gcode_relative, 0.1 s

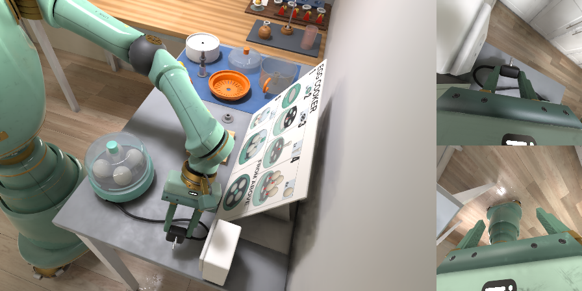R 385 -144 956, 0 0 -100, 0 -100 0, 110. L 650 221 942, 17 -52 -84, -72 -64 25, 39. Base. Camera 850 106 1517, -43 45 -78, 66 74 7

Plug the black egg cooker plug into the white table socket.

T2 G91 G1 X-0.7 Y0.4 Z3.0 A-3.1 B1.0 C2.4 S0.2
